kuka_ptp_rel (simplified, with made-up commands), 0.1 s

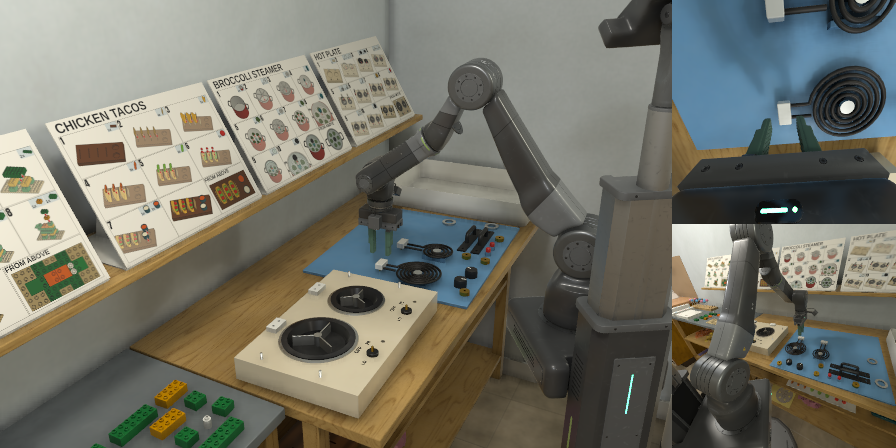R joints -60 44 82 0 53 91, 377 422 78, 0 0 -100, -51 -86 0, 35. Torso joints 454. Base. Camera -1192 588 830, 92 -3 -39, -4 -100 -3

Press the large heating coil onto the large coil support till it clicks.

PTP_REL {A1 0.00, A2 -0.08, A3 0.16, A4 0.00, A5 -0.08, A6 0.00}
